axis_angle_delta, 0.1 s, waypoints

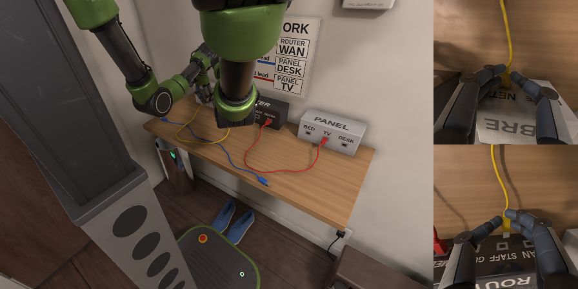R 467 134 871, -2 10 -99, -16 98 11, 6, tips 0 -13 143, 12 6 145, -12 14 146. L 494 351 869, -4 -13 -99, -3 99 -13, 8, tips 0 15 144, 12 -8 146, -12 -13 146. Base. Camera -143 -389 1419, 51 56 -65, 68 -73 -9

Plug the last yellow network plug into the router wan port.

right position: 0.1 0.0 -0.1; rotation: 0.12 0.00 -0.99 0.6; gripper: 0.0; thumb: 0.0 1.0 -0.4; index: 0.0 -0.6 -0.3; middle: 0.0 -1.0 -0.4
left position: 0.8 0.0 0.0; rotation: 0.18 -0.87 -0.47 0.6; gripper: 0.0; thumb: 0.0 -1.2 -0.4; index: 0.0 1.0 -0.4; middle: 0.0 1.0 -0.4
base: 0.0 0.0 0.0
